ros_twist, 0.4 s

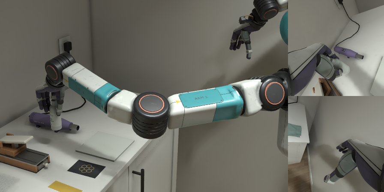R 451 19 1116, 0 0 -100, 100 0 0, 93, tips 15 -10 122, 21 103 119, 4 105 123, -13 105 119, -28 101 98. L 423 748 991, 6 1 -100, -96 -26 -6, 29, tips 15 -22 121, 21 -66 123, 4 -66 123, -12 -59 120, -28 -61 108. Camera -822 884 1565, 86 -32 -39, -34 -94 1

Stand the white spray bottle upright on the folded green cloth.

right_twist: {linear: {x: 0.001, y: 0.001, z: -0.001}, angular: {x: 0.00, y: 0.00, z: 0.00}}
right_gripper: {position: 0.093}
right_thumb: {thumb_x: 0.000, thumb_y: 0.000, thumb_z: 0.000}
right_index: {index_x: 0.000, index_y: 0.000, index_z: 0.000}
right_middle: {middle_x: 0.000, middle_y: 0.000, middle_z: 0.000}
right_ring: {ring_x: 0.000, ring_y: 0.000, ring_z: 0.000}
right_little: {little_x: 0.000, little_y: 0.000, little_z: 0.000}
left_twist: {linear: {x: 0.048, y: -0.128, z: 0.106}, angular: {x: 0.00, y: 0.00, z: 0.00}}
left_gripper: {position: 0.014}
left_thumb: {thumb_x: 0.002, thumb_y: -0.001, thumb_z: 0.001}
left_index: {index_x: 0.000, index_y: 0.000, index_z: 0.000}
left_middle: {middle_x: 0.000, middle_y: 0.000, middle_z: 0.000}
left_ring: {ring_x: 0.000, ring_y: 0.000, ring_z: 0.000}
left_little: {little_x: 0.000, little_y: 0.000, little_z: 0.000}
